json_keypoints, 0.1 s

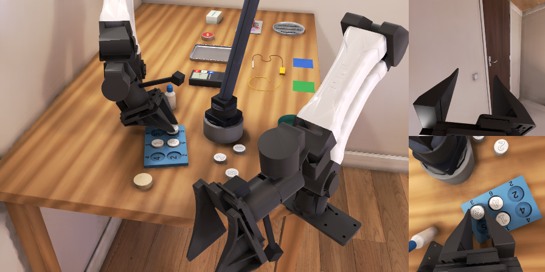R 102 -76 34, -27 37 -89, 81 59 0, 29. L 359 301 91, 95 -17 -27, 25 92 31, 75. Camera 618 561 612, -56 -57 -60, -71 70 0
{"right": {"points": [134.5, -120.3, 140.9, 81.9, -90.3, 34.4, 121.4, -61.5, 34.3]}, "left": {"points": [245.3, 320.4, 123.4, 370.8, 344.2, 105.1, 347.1, 256.9, 75.9]}}

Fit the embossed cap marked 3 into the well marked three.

{"right": {"points": [134.0, -120.6, 137.8, 82.6, -89.5, 31.3, 120.2, -62.1, 31.3]}, "left": {"points": [245.3, 320.3, 123.4, 370.8, 344.1, 105.1, 347.1, 256.9, 75.9]}}
